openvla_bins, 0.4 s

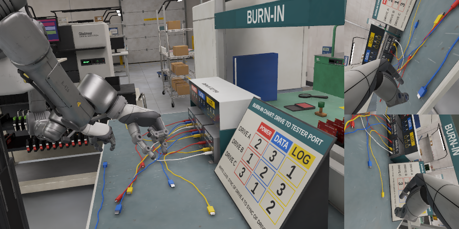R -39 100 805, 47 87 -17, 70 -25 67, 15, tips 15 29 134, 17 72 136, 7 47 80, -11 43 71. L -267 138 1202, 5 68 73, -99 11 -3, 15, tips 15 -29 134, 16 -72 136, 7 -47 80, -11 -43 71. Base. Camera 523, -7 -96 -28

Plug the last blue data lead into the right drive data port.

128 128 128 128 128 128 35 128 128 128 128 128 128 128 128 128 128 128 128 121 142 125 142 110 127 35 128 128 128 128 128 128 128 128 128 128 128 128 128 128 128
